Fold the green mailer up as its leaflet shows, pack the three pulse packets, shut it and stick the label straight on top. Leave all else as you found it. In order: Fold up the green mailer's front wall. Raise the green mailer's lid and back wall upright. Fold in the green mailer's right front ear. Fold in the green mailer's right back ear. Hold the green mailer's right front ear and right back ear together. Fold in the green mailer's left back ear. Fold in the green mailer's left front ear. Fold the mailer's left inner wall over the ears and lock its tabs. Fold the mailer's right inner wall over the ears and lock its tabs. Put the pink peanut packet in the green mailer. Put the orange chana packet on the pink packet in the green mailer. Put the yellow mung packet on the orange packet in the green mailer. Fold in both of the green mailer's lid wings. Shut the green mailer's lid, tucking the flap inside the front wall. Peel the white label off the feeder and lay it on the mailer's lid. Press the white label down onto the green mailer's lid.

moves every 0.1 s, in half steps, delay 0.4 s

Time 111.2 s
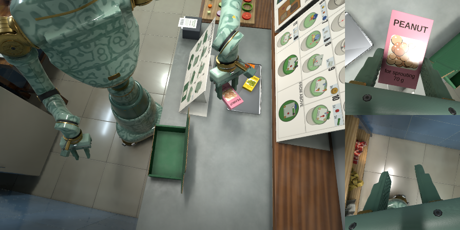C569 R391718283493589455403482481037e345697353 L542662332516595472411501454055e542607418

L400510461500530500500
L402520458500526500500
L401528457499524501500
L402532455499524501500
L414542458499524501500
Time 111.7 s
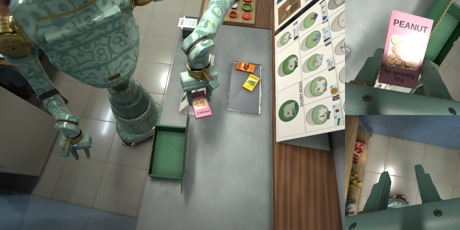C569 R390718283493589455403482481037e346697353 L515660322506595468402501483055e538603404

L428552460499522501500
L452568464499514501500
L473584464
L490596466
L500602467
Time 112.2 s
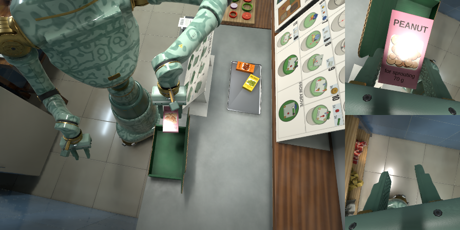C569 R390718283493589455403482481037e346697353 L490669310499595468400500505055e531607385

L503604470e481562474
L503606470e476562475
L505606474e475568480
L505606480e472568480
L504610487
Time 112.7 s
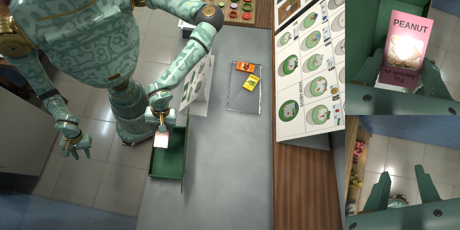C569 R390718283493589455403482481037e346697353 L485693301497595468400500509055e525623374

L505606494
L504604498
L504596501
L504582501
L504564501
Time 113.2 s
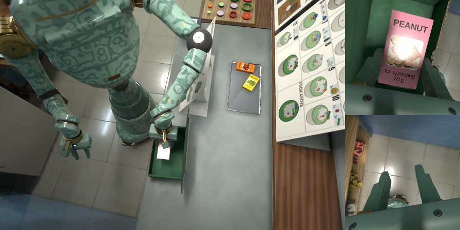C569 R390718283493589455403482481037e346697353 L485721295497595468400500509055e518640370

L504538501
L504514501499500499512
hold
hold
hold
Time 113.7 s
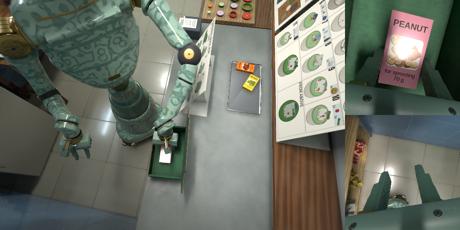C569 R390718283493589455403482481037e346697353 L485743295497595468400500509055e510653369

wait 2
L501446501e523462499
L501394501e543428501
L502370504e547418508
L500372508501500501503e540420510
L499372518
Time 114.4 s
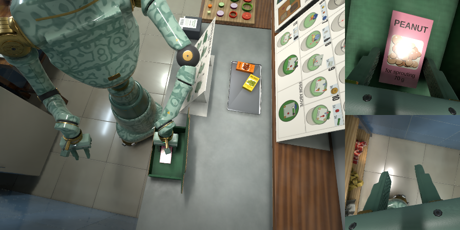C569 R390718283493589455403482481037e346697353 L485743295497595468400500509067e511653369

L500378530
L502378542
L502380554
L503382558
L505386559503500500504
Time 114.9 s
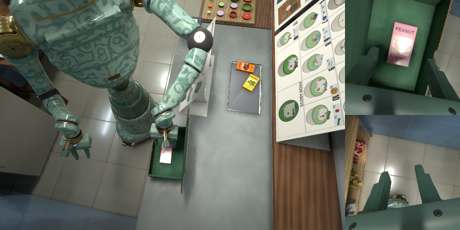C569 R390718283493589455403482481037e346697353 L485709297497594467400500509070e524629373

L514394562
L526406566503496500500
L552426570503490500500
L572446575503482500500
L588460579503478500500
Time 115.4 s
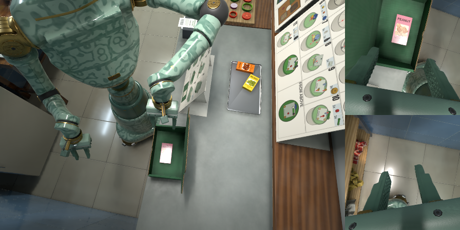C569 R390718283493589455403482481037e346697353 L486679311497594467400500509074e533611387

L596468579503478500500
L600474580503478500500
L603480580503476500500
L605488578503474500500
L609498577504472501500
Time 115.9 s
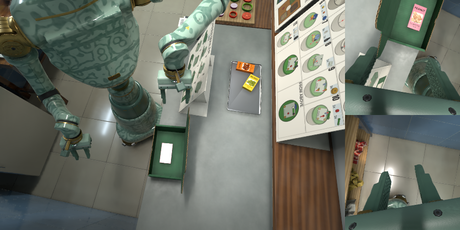C569 R390718283493589455403483481037e346697353 L504663330501595468400500496074e541606413

L609508574504470501500
L609514574503468500500
L607520575503468500500
L603526577503468500500
L592536583503466500500
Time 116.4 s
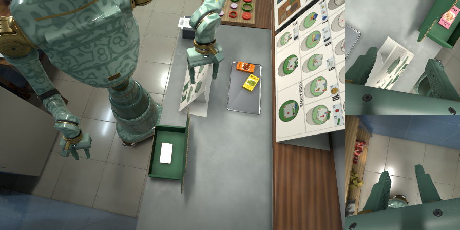C569 R390718283493589455403483481037e346697353 L531659351507595470404499473074e542613439

L582548590503464500500
L570558595501462499500e468536563
L561564595501462499500e464538562
L560570594503462500500e468534552
L560572588501464501500e473526538
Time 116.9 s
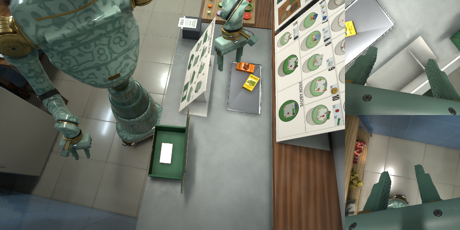C569 R390718283493589455403482481037e346697353 L557667371514596475416499446074e537622458

L561580584503464503500e478518529
L562584580503466503500e488510516
L556590574503468500500e495508506
L549594570503470500500e501498499
L539600567501472499500e511484488
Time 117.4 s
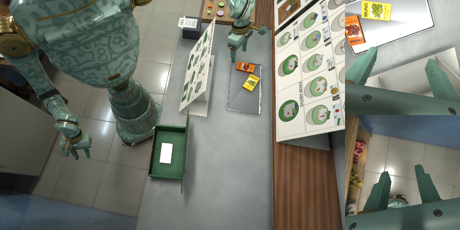C569 R390718283493589455403482481037e346697353 L574685395521596482438499421074e529630470

L529604563501476499500e518476478
L521610560500484497500e526480467
L513604553499492499500e528488458
L505568535e520496470
L500522511
